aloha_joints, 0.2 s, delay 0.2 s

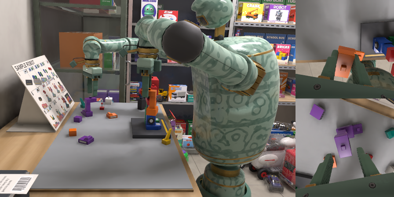R joints 110 27 -99 71 -116 108 -24, 604 -189 125, 0 -1 -100, 52 -85 1, 49. L joints 124 41 -90 125 -104 113 31, 374 143 208, 0 0 -100, -27 -96 0, 28. Torso joints 273. Base. Camera 436 1020 416, -7 -97 -25, -100 6 5
[2.163, 0.718, -1.579, 2.175, -1.810, 1.975, 0.542, 0.25, 1.915, 0.479, -1.724, 1.232, -2.017, 1.885, -0.412, 0.44, 0.273, 0.000, 0.000, 0.000]

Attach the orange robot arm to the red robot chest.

[2.215, 0.561, -1.532, 2.123, -1.719, 1.958, -0.025, 0.00, 1.915, 0.479, -1.724, 1.232, -2.017, 1.885, -0.411, 0.44, 0.273, 0.000, 0.000, 0.000]
